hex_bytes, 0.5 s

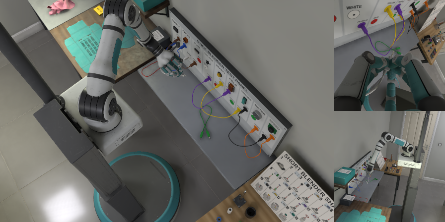R -35 1434 952, 66 62 -43, -64 15 -76, 7, tips 0 -10 141, 6 -2 139, 6 8 140, -4 13 142, -11 -9 142. Base. Camera 1692, -6 89 45, 100 7 0

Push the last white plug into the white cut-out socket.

83373889BAAB7CA464FFF8008008008008008008008008007F27FF801800800800800800800
